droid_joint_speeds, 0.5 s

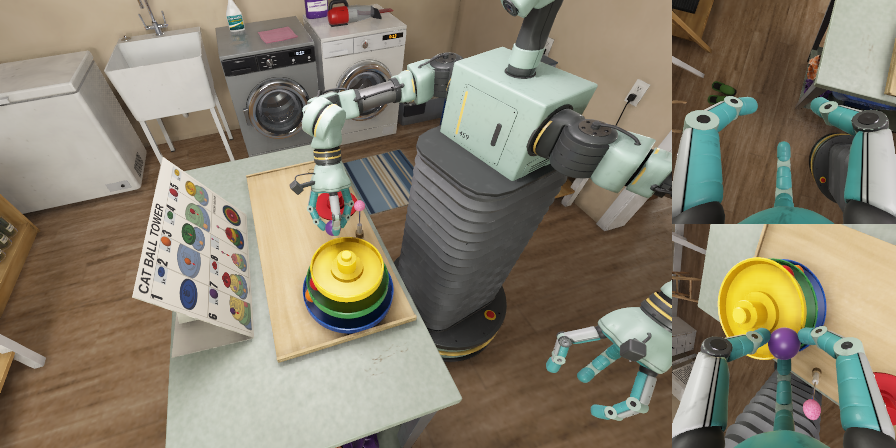R joints 81 17 -61 92 -136 110 -38, 551 22 182, 17 40 -90, -26 -87 -43, 34, tips 0 -26 147, 23 13 147, -19 11 146. L joints 86 106 -76 125 -118 78 -59, 373 521 178, 57 2 -82, 45 -85 28, 69, tips 0 43 146, 37 -21 146, -37 -21 146. Torso joints 356. Camera 770 490 759, -29 -60 -74, -87 48 -5

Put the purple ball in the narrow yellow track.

[0.03, -0.51, 0.01, -0.65, -0.09, -0.19, 0.01, 0.87, 0.000, 0.003, 0.000, -0.005, -0.004, -0.002, 0.004, -0.002, 0.001, 0.00, 0.00, 0.01, 0.01, 0.00, 0.01, 0.00, 0.51, 0.000, 0.000, 0.000, 0.000, 0.000, 0.000, 0.000, 0.000, 0.000, -0.001]
